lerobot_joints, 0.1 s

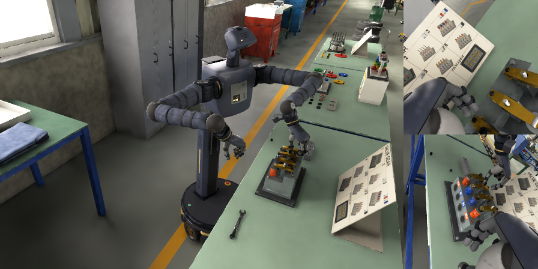R joints 95 81 -86 99 123 -79 -58, 450 -364 1089, 0 0 -100, 24 97 0, 24, tips 15 27 124, 23 66 126, 7 66 126, -10 40 66, -21 39 59. L joints 99 13 -100 97 60 -78 88, 556 -34 1030, 0 1 -100, -100 2 0, 28, tips 11 -24 125, 24 -66 126, 6 -67 125, -10 -40 66, -21 -39 59. Torso joints 727. Base. Camera 1140 -1125 1823, -65 55 -53, 63 77 3
{"right_j1.pos": 95.4, "right_j2.pos": 80.6, "right_j3.pos": -86.4, "right_j4.pos": 98.9, "right_j5.pos": 123.5, "right_j6.pos": -78.7, "right_j7.pos": -58.2, "right_grip.pos": 25, "right_thumb_x.pos": 15.2, "right_thumb_y.pos": 27.5, "right_thumb_z.pos": 124.1, "right_index_x.pos": 23.3, "right_index_y.pos": 66.2, "right_index_z.pos": 125.5, "right_middle_x.pos": 6.7, "right_middle_y.pos": 65.9, "right_middle_z.pos": 125.6, "right_ring_x.pos": -10.2, "right_ring_y.pos": 40.0, "right_ring_z.pos": 66.0, "right_little_x.pos": -21.4, "right_little_y.pos": 38.8, "right_little_z.pos": 59.4, "left_j1.pos": 98.7, "left_j2.pos": 13.3, "left_j3.pos": -100.5, "left_j4.pos": 97.0, "left_j5.pos": 60.1, "left_j6.pos": -77.5, "left_j7.pos": 88.3, "left_grip.pos": 29, "left_thumb_x.pos": 11.2, "left_thumb_y.pos": -23.6, "left_thumb_z.pos": 124.6, "left_index_x.pos": 23.8, "left_index_y.pos": -66.3, "left_index_z.pos": 125.6, "left_middle_x.pos": 6.0, "left_middle_y.pos": -66.6, "left_middle_z.pos": 125.4, "left_ring_x.pos": -10.1, "left_ring_y.pos": -40.1, "left_ring_z.pos": 65.8, "left_little_x.pos": -21.2, "left_little_y.pos": -39.2, "left_little_z.pos": 59.3, "t1.pos": 727.3, "forward.pos": 0.0, "left.pos": 0.0, "turn_left.pos": 0.0}

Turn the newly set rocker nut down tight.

{"right_j1.pos": 95.2, "right_j2.pos": 80.8, "right_j3.pos": -86.5, "right_j4.pos": 98.8, "right_j5.pos": 123.5, "right_j6.pos": -78.6, "right_j7.pos": -58.6, "right_grip.pos": 24, "right_thumb_x.pos": 15.1, "right_thumb_y.pos": 27.8, "right_thumb_z.pos": 124.3, "right_index_x.pos": 23.3, "right_index_y.pos": 66.3, "right_index_z.pos": 125.6, "right_middle_x.pos": 6.6, "right_middle_y.pos": 65.6, "right_middle_z.pos": 125.4, "right_ring_x.pos": -10.3, "right_ring_y.pos": 40.0, "right_ring_z.pos": 66.1, "right_little_x.pos": -21.4, "right_little_y.pos": 39.4, "right_little_z.pos": 59.0, "left_j1.pos": 99.0, "left_j2.pos": 11.7, "left_j3.pos": -101.1, "left_j4.pos": 95.2, "left_j5.pos": 60.4, "left_j6.pos": -76.8, "left_j7.pos": 88.5, "left_grip.pos": 21, "left_thumb_x.pos": 16.2, "left_thumb_y.pos": -31.6, "left_thumb_z.pos": 123.6, "left_index_x.pos": 23.9, "left_index_y.pos": -67.0, "left_index_z.pos": 125.6, "left_middle_x.pos": 6.0, "left_middle_y.pos": -67.4, "left_middle_z.pos": 125.5, "left_ring_x.pos": -10.2, "left_ring_y.pos": -40.3, "left_ring_z.pos": 65.4, "left_little_x.pos": -20.9, "left_little_y.pos": -39.3, "left_little_z.pos": 59.4, "t1.pos": 728.5, "forward.pos": 0.1, "left.pos": 0.0, "turn_left.pos": 0.0}
